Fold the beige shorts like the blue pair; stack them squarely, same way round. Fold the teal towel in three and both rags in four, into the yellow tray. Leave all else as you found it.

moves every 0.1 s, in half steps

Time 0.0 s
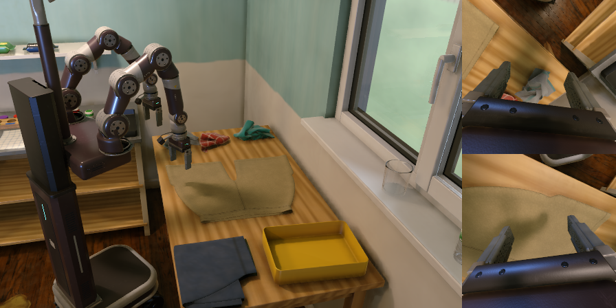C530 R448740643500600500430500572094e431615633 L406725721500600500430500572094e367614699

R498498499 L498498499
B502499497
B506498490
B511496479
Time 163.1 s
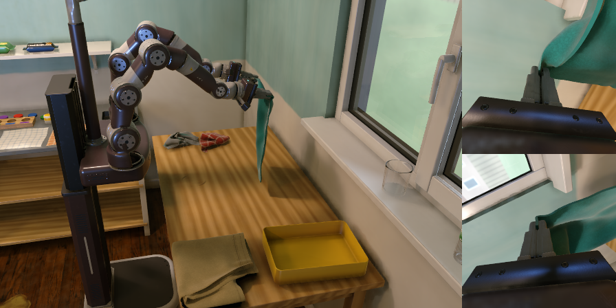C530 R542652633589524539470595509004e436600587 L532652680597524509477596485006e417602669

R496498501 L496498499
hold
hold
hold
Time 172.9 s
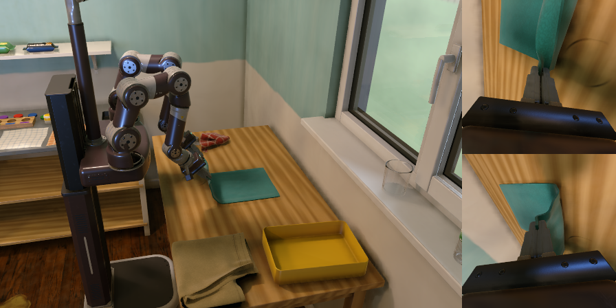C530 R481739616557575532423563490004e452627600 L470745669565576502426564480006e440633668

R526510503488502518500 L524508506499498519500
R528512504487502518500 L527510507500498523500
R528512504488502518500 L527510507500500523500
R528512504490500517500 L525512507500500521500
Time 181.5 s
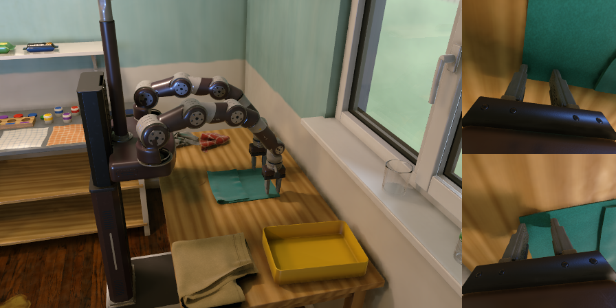C530 R551768628500600500402500479040e503662609 L539769681500600500402500478040e489662678

hold
hold
hold
R498500499 L500500500
R498502499 L500502500
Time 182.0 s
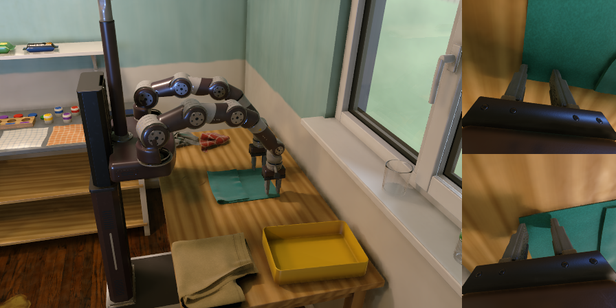C530 R551769628500600500402500479040e503663609 L539769681500600500402500478040e489663678

R498504499 L498504499
R500504500 L498504499
R500504500 L498504499
R498504501 L498504501
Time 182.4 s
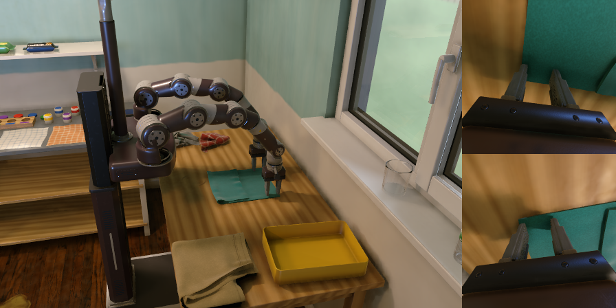C530 R551770628500600500402500479040e503664609 L539770681500600500402500478040e489664678

R498504499 L498504501
R498506499 L498504499
R498506499 L498504499
R498504501 L498504499
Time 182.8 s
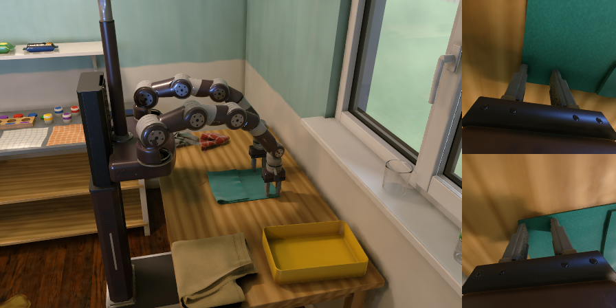C530 R551772628500600500402500479040e503666609 L539771681500600500402500478040e489665678

R498504499500500500492 L496504499500500500492
R496506499
R493506498500500500496 L493504498500500500490
R493504498 L493506498
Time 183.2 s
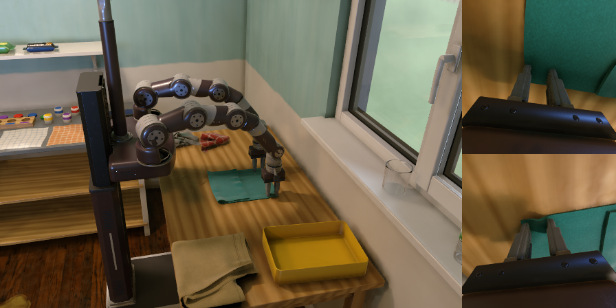C530 R550772628501600500402501479029e503666609 L538771681500600500402500478029e489665678

R491504498500500500494 L491506498500500500494
R491506496 L489504499
R491506496500500500495 L491504498501500502493
L491504498
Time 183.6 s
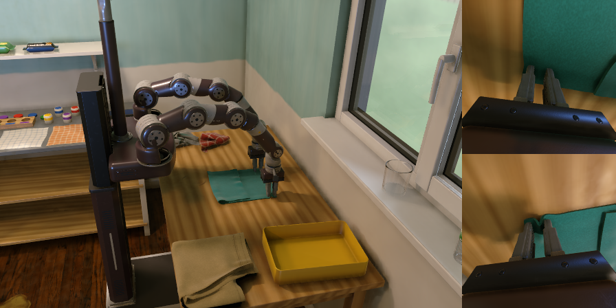C530 R549772628501600501402501479019e503665609 L538771681501600500402501478019e489664678

R491506498499500502494 L491506498500500500495
R491504496 L489504499
R491504496500500500495 L491504498499500502494
R491506496 L489506497
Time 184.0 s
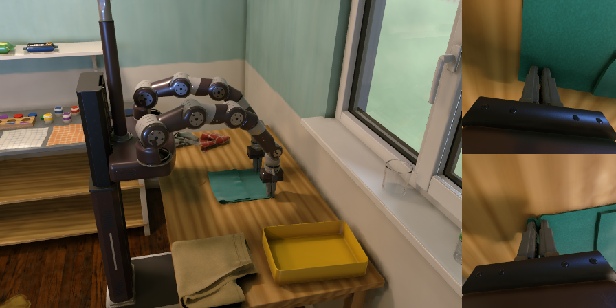C530 R549772628500600500402500479009e503664609 L537771681501600500402501478009e488663678

R493506498500500500497 L491506498500500500497
R491504496 L489504499
L491504498
R491506496 L491506498
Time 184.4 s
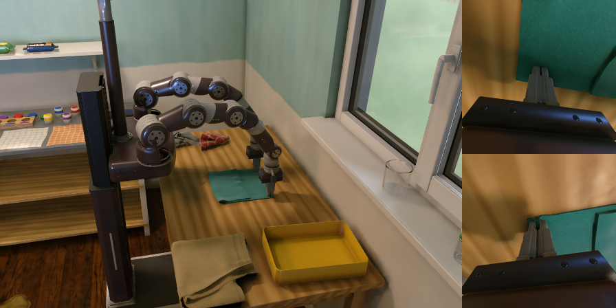C530 R548772627501600501402501479006e503663609 L536771681501600500402501478002e488662678

L491504498
R491504496499500502490 L491504498
hold
hold
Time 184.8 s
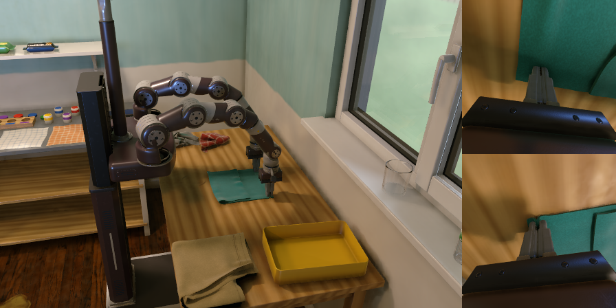C530 R547772627500600500402500479005e502663609 L535771680501600500402501478001e488662678

hold
L493502498
L493500498499500504506
L496496499
L498492501501500502504
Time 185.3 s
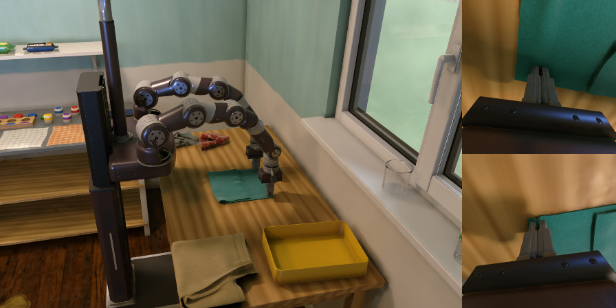C530 R547772627500600500402500479005e502663609 L535771680499600500402499478005e488662678

L499490502501500502500
L501490502499500504529
L503494503
L503498503500500500515
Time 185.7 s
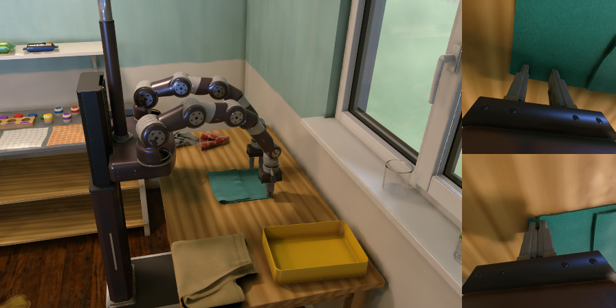C530 R547772627500600500402500479005e502663609 L535770681497600499402497478036e488662678

L501500504
L501500504
L501500502
hold
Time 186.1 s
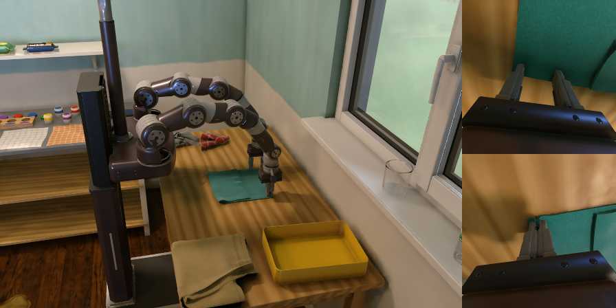C530 R547772627500600500402500479005e502663609 L536770682497600499402497478050e489663678

hold
hold
L498502501
L498506501
L498506499
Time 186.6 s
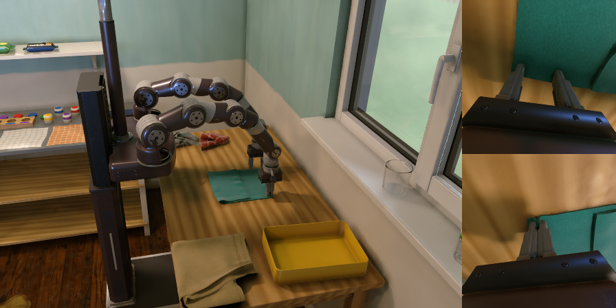C530 R547772627500600500402500479005e502663609 L536771682497600500402497478050e489664679

L498506499
L498506499
L498506499
hold
L498506499
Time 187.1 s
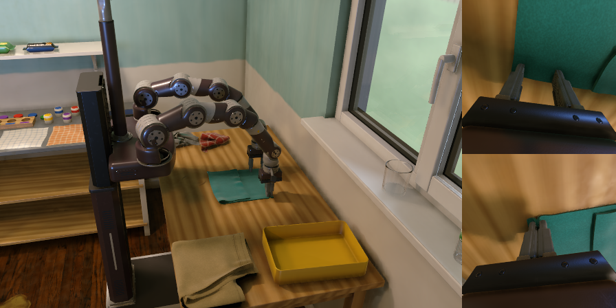C530 R547772627500600500402500479005e502663609 L536771682498600500402498478050e489664678

hold
L498506499501500502492
L496506499
L491506498501502502495
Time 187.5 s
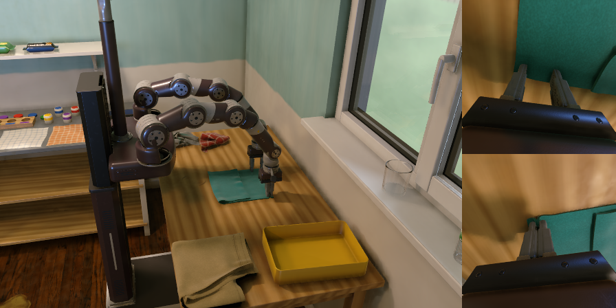C530 R547772627500600500402500479005e502663609 L536771682498600500402498478042e489665678

L491508498
L489508499499500502493
L489506497
L489506497501500502495
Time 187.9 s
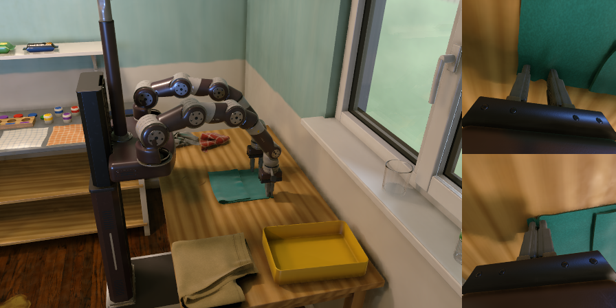C530 R547772627500600500402500479005e502663609 L535771681498600500402498479027e489664678

L489508499
L489508499501500502493
L489506499
L489506499501500502494
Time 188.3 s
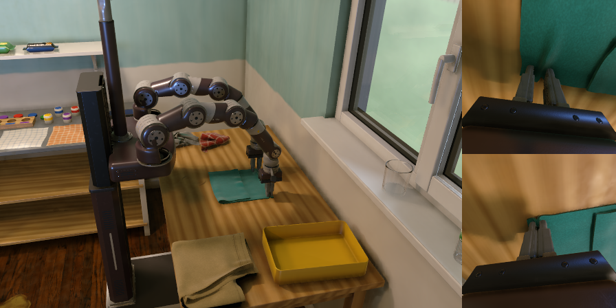C530 R547772627500600500402500479005e502663609 L535771681498600500402498479016e488663678

L487508498
L489508497498500501494
L489508499
L489506499501500502497
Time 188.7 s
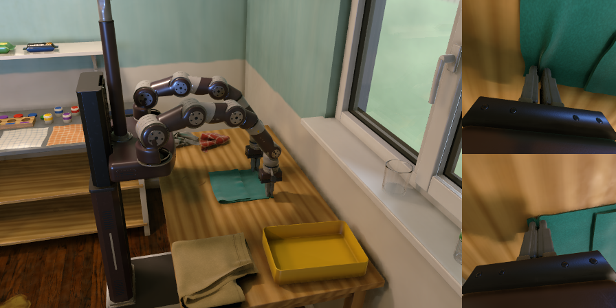C530 R547772627500600500402500479005e502663609 L534771681498600499402498478007e488662678

hold
L491508498
L489508499
L487508499
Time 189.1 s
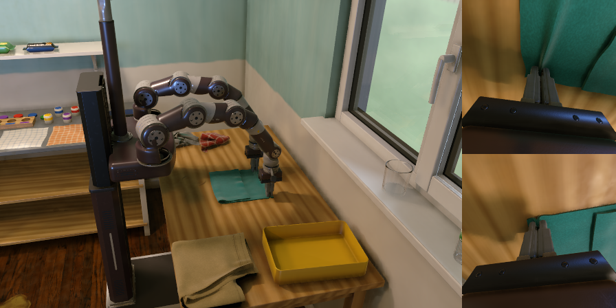C530 R547772627500600500402500479005e502663609 L533771681498600500402498478006e488662678

hold
L491506498
hold
hold
R493498498 L491502498
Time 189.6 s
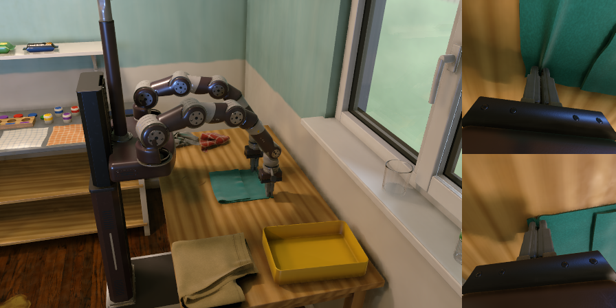C530 R547772627500600500402500479005e502663609 L533771681498600500402498478006e488661678

R491490498 L487494499500500500500
R489480497 L485484498
R484470496500498500500 L483474499501500498500
R477464494 L480468497
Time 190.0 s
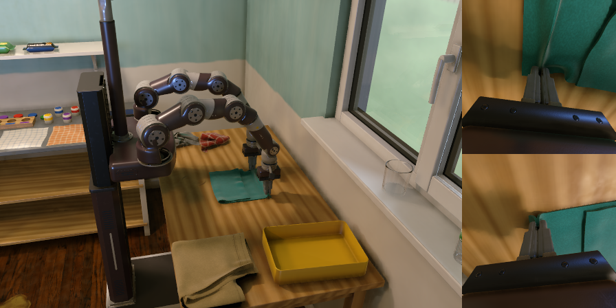C530 R544767627500600500402500478005e502658609 L530768681499600500402499479006e487656678

R473462493 L476468494
R471462492 L473470493
R467464493 L471472494
R464470491 L471474494
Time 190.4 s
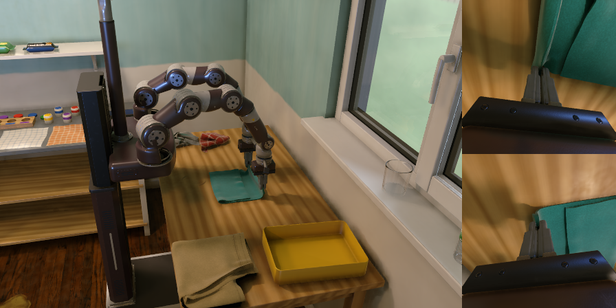C530 R538760625500600501402500478005e499647609 L524761679500600500402500478006e485648677

R462474490498500501500 L467476493
R460476491 L465478493
R457478489 L462480492
R457484487 L462484492
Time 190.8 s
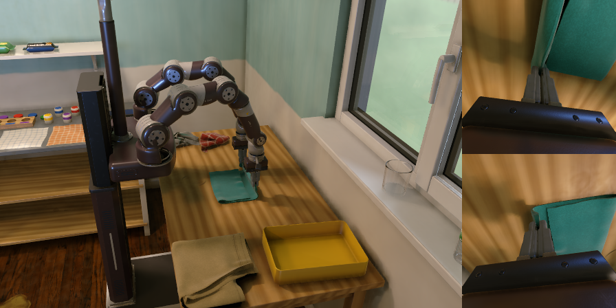C530 R529755623500600500402500478005e494639608 L517757678500600500402500479006e482640676

R457490489 L462492492
R456500490 L460500491
R455506488 L460506491
R455512488 L460510493
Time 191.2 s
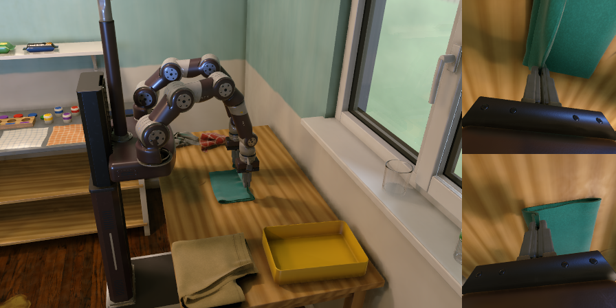C530 R520755621500600500402500478005e491635608 L509757676499600500402499478005e479637675

R457518489 L462514492
R464522491 L467518493
R468526490 L471520494
R473526491 L476522494
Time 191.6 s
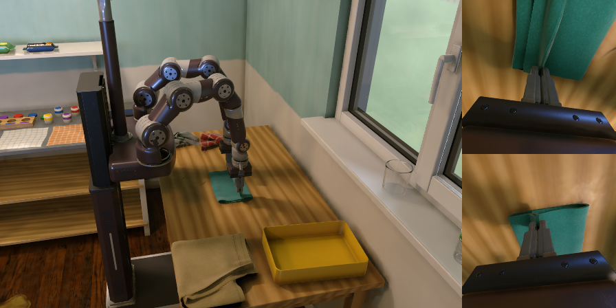C530 R513761619500600500403500478005e491637609 L502762674499600500402499478005e479638674

R476526494 L480522495
R482522497 L485516498
R489516497 L491510498
R495506497 L494506500
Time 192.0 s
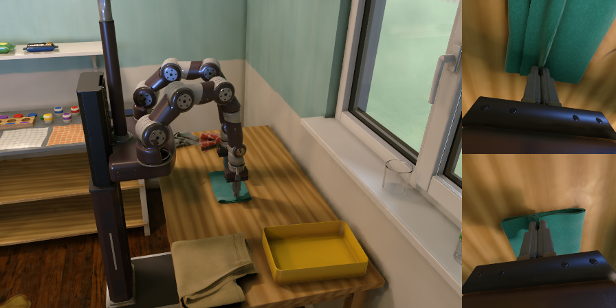C530 R510765619500600500403500478005e491640610 L500765674499600500402499479005e480641674

hold
R498498499
hold
R498500499498502501515 L498498501500500500504
R496500499498502501505 L496500499501500502500
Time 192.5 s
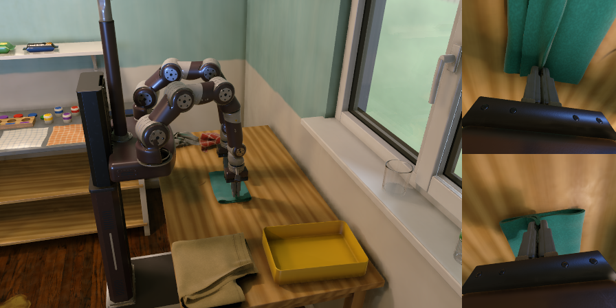C530 R509766619499600500402499478019e491640610 L499766674499600500402499478008e480641674

R493502498497500503500 L493500498499500504510
R486502496496500507497 L487500498500500506500
R478500496494502510515 L480500495500500508506
R469500494493500510500 L471500494499500513500
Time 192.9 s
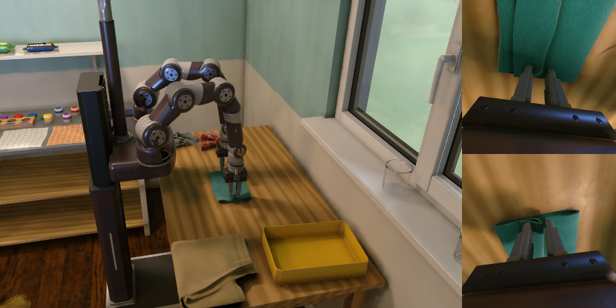C530 R507766618495600497402494479025e491641611 L497766673494600500402495478024e480642673

R467500493493500512503 L465500493500500515503
R469500494495500512500 L464498491499500513500
R474498495495500512503 L466498491501500512503
R476496494494500510500 L466496491501500512500
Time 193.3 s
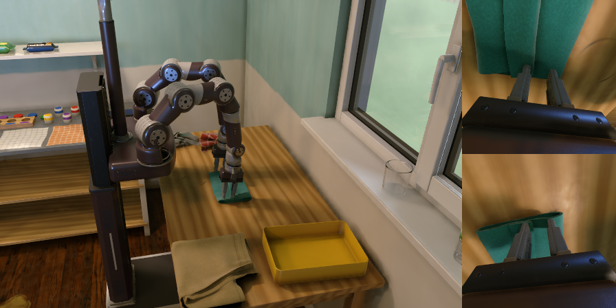C530 R500766617486599492403485479031e491642612 L490766672484599500404485478030e480642672

R476494494494500508500 L467494493501500510503
R474488495 L469488494500500506500
R474482495499500502507 L471482494499500502504
R480478495500500500500 L482478495500500500500
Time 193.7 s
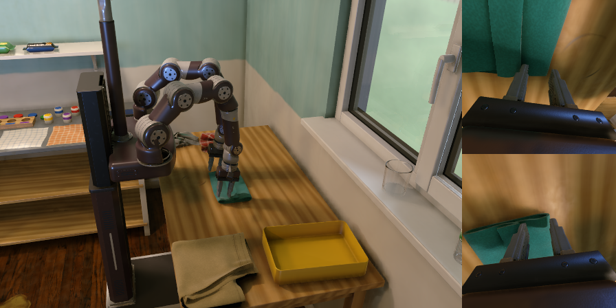C530 R495764616482598489404480480038e489639613 L483764670480598500404480478037e479639671

R491476496501500498506 L491476498501500498506
R498474499503500495500 L498474501501500496500
R502472499503500495505 L502472499500500494505
R502472501503500495500 L502472499498500494500
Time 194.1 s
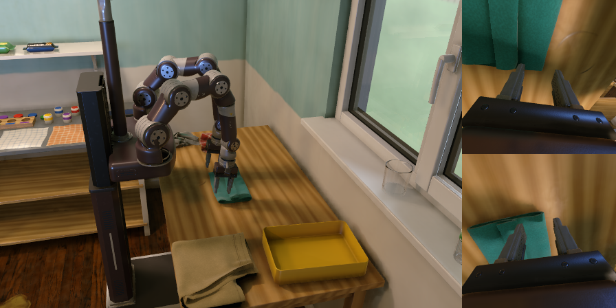C530 R494758616485599491403484480049e487634612 L482758670483599501404484478048e476634670

R502474501503500495500 L502474501498500494500
R504480501 L504480501501500496500
R502486499501500498500 L502486501
R502492499 L502492499
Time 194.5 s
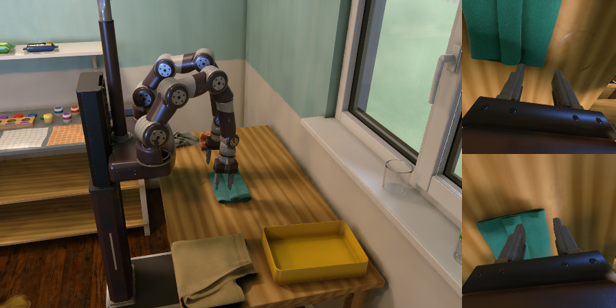C530 R495754616488599493403487479049e485630611 L483754670486599501403486478048e474630671

R500496500500500500505 L500496500500500500505
hold
R498500499500500500497
L498498499500500500497
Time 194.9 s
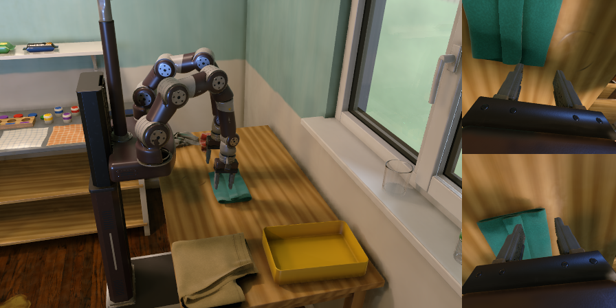C530 R495754616488599493403487479051e485629611 L484754671486599500403486478053e474629671

hold
R498498501
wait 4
R500498500
hold
